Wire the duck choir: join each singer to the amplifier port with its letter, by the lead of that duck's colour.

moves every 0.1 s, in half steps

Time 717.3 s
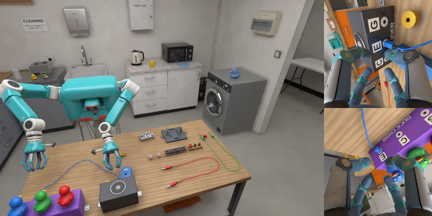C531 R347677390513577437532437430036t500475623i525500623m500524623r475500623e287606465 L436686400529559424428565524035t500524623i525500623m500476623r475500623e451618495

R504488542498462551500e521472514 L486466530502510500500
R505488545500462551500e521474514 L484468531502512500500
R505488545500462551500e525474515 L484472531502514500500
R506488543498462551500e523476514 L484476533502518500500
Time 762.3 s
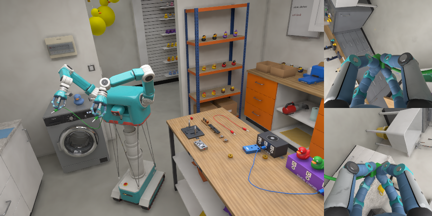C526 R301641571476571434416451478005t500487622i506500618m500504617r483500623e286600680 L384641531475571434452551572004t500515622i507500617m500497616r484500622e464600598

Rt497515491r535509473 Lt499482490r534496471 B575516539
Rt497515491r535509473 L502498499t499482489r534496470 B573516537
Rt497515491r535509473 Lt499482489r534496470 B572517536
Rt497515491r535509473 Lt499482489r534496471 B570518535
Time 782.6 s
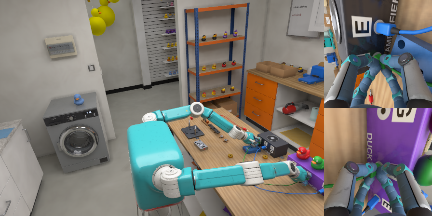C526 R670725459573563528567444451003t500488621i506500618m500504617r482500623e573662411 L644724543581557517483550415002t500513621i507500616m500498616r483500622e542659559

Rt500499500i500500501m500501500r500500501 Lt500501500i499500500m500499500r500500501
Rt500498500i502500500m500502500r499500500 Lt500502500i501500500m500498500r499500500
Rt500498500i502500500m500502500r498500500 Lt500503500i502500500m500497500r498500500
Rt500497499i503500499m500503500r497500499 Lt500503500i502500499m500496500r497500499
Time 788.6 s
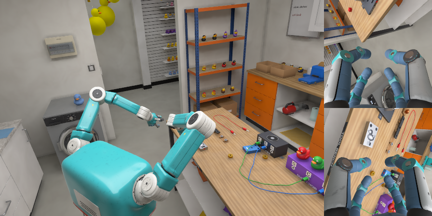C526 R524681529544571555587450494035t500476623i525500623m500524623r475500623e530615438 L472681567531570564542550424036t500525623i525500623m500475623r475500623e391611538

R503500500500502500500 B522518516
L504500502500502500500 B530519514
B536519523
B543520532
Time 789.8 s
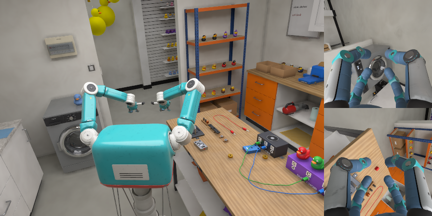C526 R487681629509571570577450540035t500476623i525500623m500524623r475500623e538615555 L422681635494570571575550457036t500525623i525500623m500475623r475500623e368611567

B559534550
R498498500 B555535546
B550537540
B544538532
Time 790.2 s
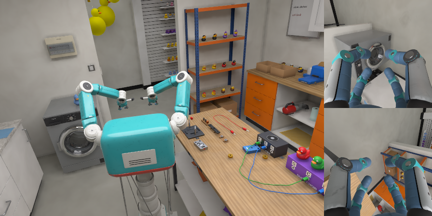C526 R460681661495571571567450555035t500476623i525500623m500524623r475500623e526615599 L396681654480570568583550473036t500525623i525500623m500475623r475500623e356611576

B537540524
R503496496 B529541515
B521542506
B512544495
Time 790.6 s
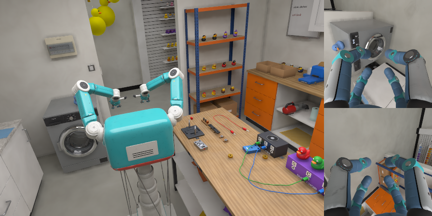C526 R442682678487571569560450562035t500476623i525500623m500524623r475500623e515615623 L379682663472571565585550483036t500525623i525500623m500475623r475500623e349611581

L503494495 B504545485
R503494495 B503545479
B508544483
B518544482
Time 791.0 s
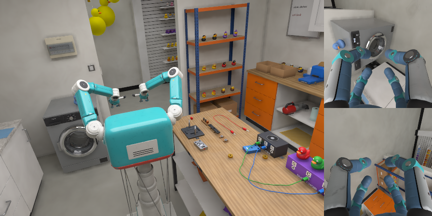C526 R441681681486570570560450563035t500476623i525500623m500524623r475500623e514615628 L378681665471570565585550484036t500525623i525500623m500475623r475500623e348611584

L497502505498500499500 B528544479
B538543478
B546542477
R500498500 B553541477
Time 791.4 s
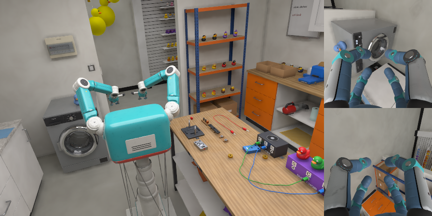C526 R436681698486571569560450563035t500476623i525500623m500524623r475500623e509615644 L373681682471571565585550484036t500525623i525500623m500475623r475500623e344611600

B558540477
B563539476
B566537476
L500498500 B567536475
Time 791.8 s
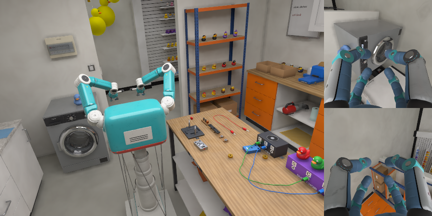C526 R429681724486571569560450563035t500476623i525500623m500524623r475500623e502615671 L366681708471571564585550484036t500525623i525500623m500475623r475500623e337611626

B567535475
B566534474
B562532474
B557531474
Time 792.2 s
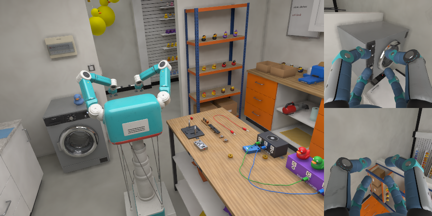C526 R422681753486571569560450563035t500476623i525500623m500524623r475500623e495615699 L358682737471571564585550484036t500525623i525500623m500475623r475500623e330611654

B551530473
B543530473
B535529473
B526529473
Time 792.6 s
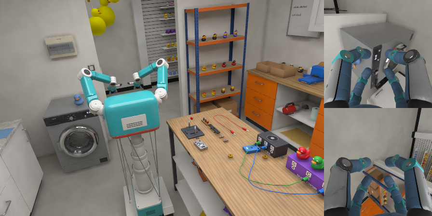C526 R417681772486571569560450563035t500476623i525500623m500524623r475500623e490615718 L353682756471571564585550484036t500525623i525500623m500475623r475500623e325611673

L503494495 B517528473
B508528472
B507528466
B516526466
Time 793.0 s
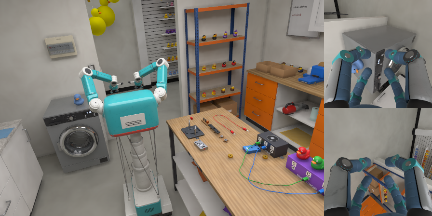C526 R419681776488571570562450561035t500476623i525500623m500524623r475500623e491615721 L356681762473571565585550482036t500525623i525500623m500475623r475500623e324611681

B530525451
R500504510 B541523430
L504504509 B550521415
B555517407
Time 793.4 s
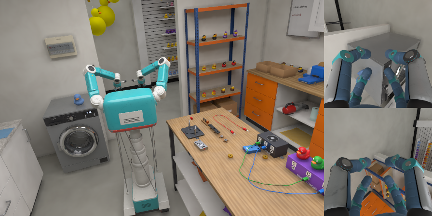C526 R431681793495571571568450554035t500476623i525500623m500524623r475500623e496616730 L366681785480571568582550473036t500525623i525500623m500475623r475500623e326611708

R500496498 L502496500 B557513408
B556510409
B552507413
B543505424
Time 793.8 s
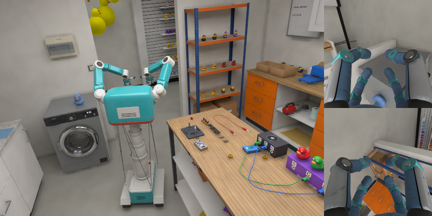C526 R454681811508571570577450541035t500476623i525500623m500524623r475500623e506615737 L389682816493571570576550458036t500525623i525500623m500475623r475500623e335611747

B532503439
B519501458
R497494492 L497494492 B509499474
B509497482
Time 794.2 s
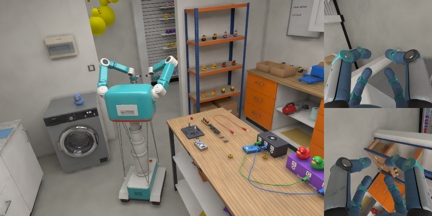C526 R469681815516571569581450532035t500476623i525500623m500524623r475500623e512615735 L404681827501571570570550449036t500525623i525500623m500475623r475500623e343611765

B518496476
B529495461
B538495448
L504500501 B546494438
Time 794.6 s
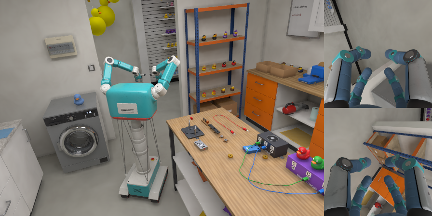C526 R484681819524571567584450523035t500476623i525500623m500524623r475500623e519616735 L422681838509571570565550442036t500525623i525500623m500475623r475500623e354611783

R499496498 B552492436
B555490439
R505500502 B556488443
B555487449
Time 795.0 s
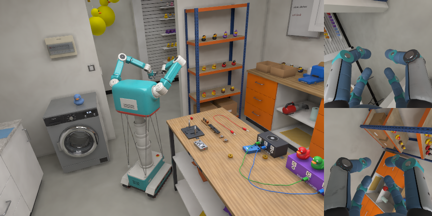C526 R519681821539571559587450502035t500476623i525500623m500524623r475500623e532615731 L463681854525571566549550428036t500525623i525500623m500475623r475500623e384611817

B552485457
B547484465
R500498500 B539483474
L496496498 B529481486
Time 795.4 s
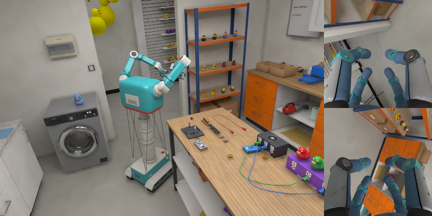C526 R546682820549571551586450487035t500476623i525500623m500524623r475500623e543616729 L496682863536571560535549421036t500525623i525500623m500475623r475500623e412611840

B518480501
R493494495 B508479514
L493494495
R494496500
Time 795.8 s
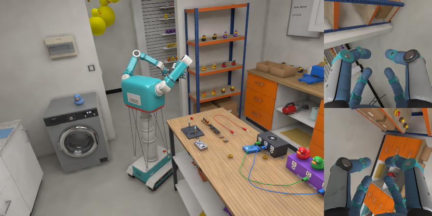C526 R549681823549571551586450486035t500476623i525500623m500524623r475500623e546615732 L500681866537571560535550421036t500525623i525500623m500475623r475500623e416611844

hold
hold
hold
hold
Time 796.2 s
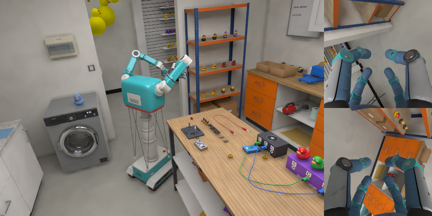C526 R548681824549571551586450487035t500476623i525500623m500524623r475500623e546616733 L499681867536571561535550421036t500525623i525500623m500475623r475500623e415611844

hold
hold
hold
B501500499
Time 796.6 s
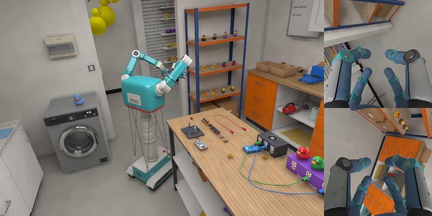C526 R548681824549571551586450487035t500476623i525500623m500524623r475500623e546616733 L499681867536571561535550421036t500525623i525500623m500475623r475500623e415611844

B504500494
B509500484
B516499474
L503498497 B524498472
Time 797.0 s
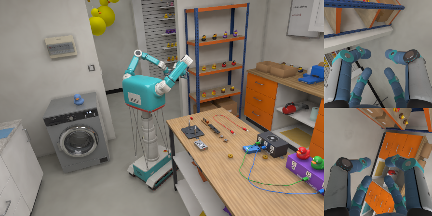C526 R555681820552570548585450482035t500476623i525500623m500524623r475500623e548616730 L509681866540571558531550419036t500525623i525500623m500475623r475500623e424611849

R504500501 B531497468
L503500503 B537497461
R501498499 B542495455
B546494452
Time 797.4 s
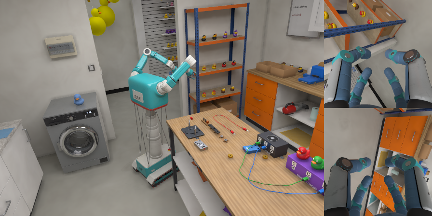C526 R578681812559571539581450468035t500476623i525500623m500524623r475500623e556616724 L539681864549571551517550415036t500525623i525500623m500475623r475500623e453611861

B550492448
L503498499 B554491444
B556489441
B556487440
